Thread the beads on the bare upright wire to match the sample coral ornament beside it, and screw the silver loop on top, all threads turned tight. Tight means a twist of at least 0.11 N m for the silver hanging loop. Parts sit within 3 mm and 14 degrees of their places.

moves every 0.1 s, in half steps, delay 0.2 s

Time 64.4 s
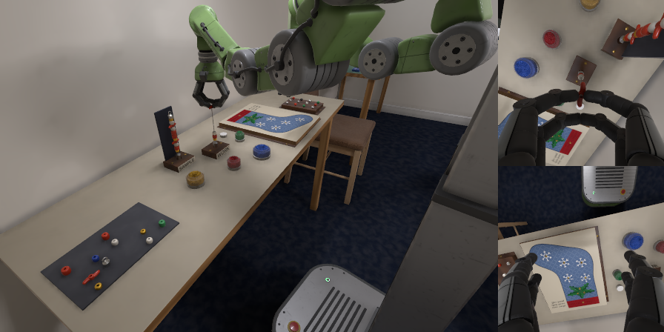C533 R543570488500600500433500426126t518426647i518574647m482574647r482426647e589535433 L468578467500600500401500513005t518510630i518489630m482494629r482506629e505534401

hold
hold
L500498497
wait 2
L501512496
L501526496
L500546497
L500556497
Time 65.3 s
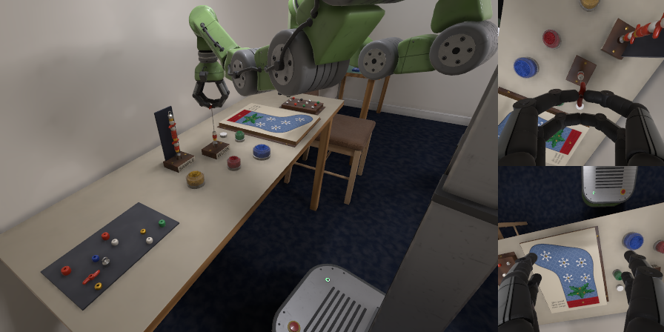C533 R543570488500600500433500426126t518426647i518574647m482574647r482426647e589535433 L468580466500600500401500513005t518510630i518489630m482494629r482506629e505535401

L500560497
L501552498
L501536498
L501522496t500495498i500509495m500507496r500493496
Lt500498500i500503499m500503499r500497499
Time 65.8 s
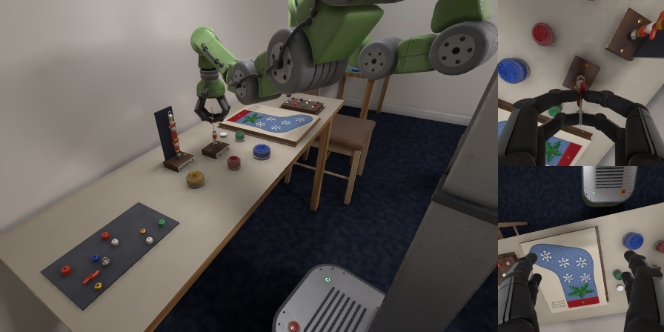C533 R543570489500600500433500426126t518426647i518574647m482574647r482426647e589535433 L468594467500600500401500513005t518510630i518489630m482494629r482506629e505539400

L500502497t500501500i500499500m500499500r500501500
Lt500501499
Lt500502499i500498500m500498500r500502500
Lt500503500i500498500m500498500r500502500
Lt500506500i500494500m500493500r500507500
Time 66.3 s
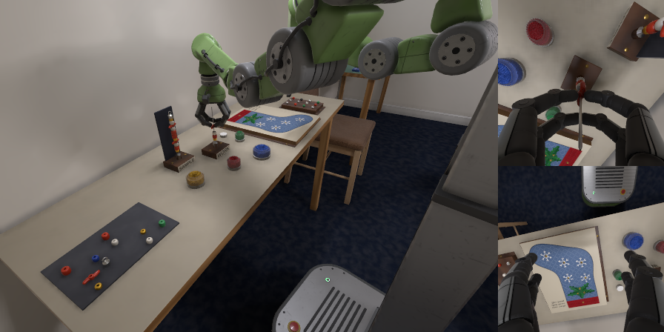C533 R543570489500600500433500426126t518426647i518574647m482574647r482426647e589535433 L468596467500600500401500513007t518511631i518488631m482493630r482507630e506540399

Lt500507500i500493500m500489500r500511500
Li500495500
Lm500494501r500506501
hold
hold
